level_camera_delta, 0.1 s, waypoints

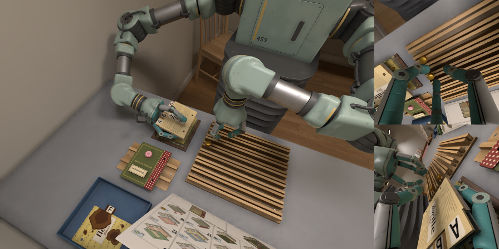R -12 524 378, 89 25 -38, -21 97 14, 66, tips 0 -41 147, 35 20 147, -36 20 147. L 131 498 330, 0 100 0, 93 0 -36, 32, tips 0 24 147, 21 -12 146, -20 -12 147. Base. Camera 588, 2 81 59, 100 -2 0

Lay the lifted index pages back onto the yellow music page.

R500504500501499499499t500500500i500500500m501498500 L500500500500500500501t500500499i501500501m500500500 B500500500
